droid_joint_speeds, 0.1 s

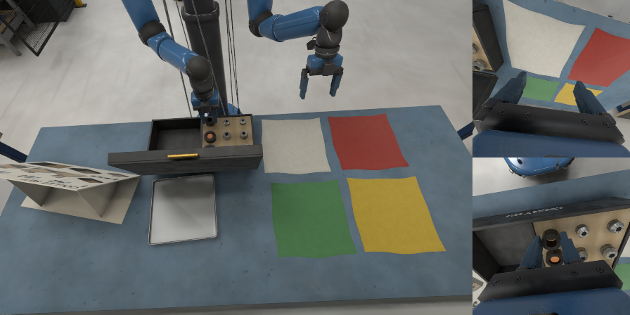R joints -35 7 96 -3 -99 34, 427 15 112, 9 0 -100, 0 100 0, 37. L joints 33 3 120 11 -106 -28, 445 405 224, 34 0 -94, 0 100 0, 94. Torso joints 837. Base. Camera 958 106 788, -46 0 -89, 8 100 -4

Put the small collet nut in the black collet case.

[0.01, -0.02, -0.11, 0.00, 0.13, 0.00, 1.00, 0.00, 0.00, 0.00, 0.00, 0.00, 0.00, 0.00, 0.000, 0.000, 0.000, 0.00]
